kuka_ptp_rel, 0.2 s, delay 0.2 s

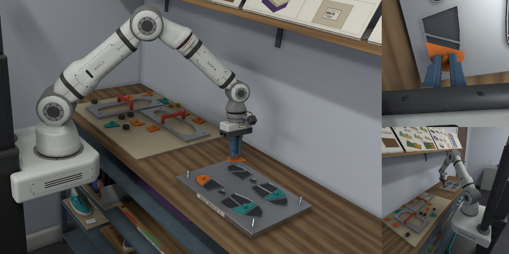R joints 33 39 90 -12 47 68, 549 -361 79, -2 -16 -99, -100 7 1, 11. Torso joints 508. Base. Camera -442 -1271 763, 59 69 -41, 78 -62 9

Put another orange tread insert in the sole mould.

PTP_REL {A1 -0.05, A2 0.12, A3 -0.22, A4 -0.01, A5 0.13, A6 0.03}
GRIP(0.0)
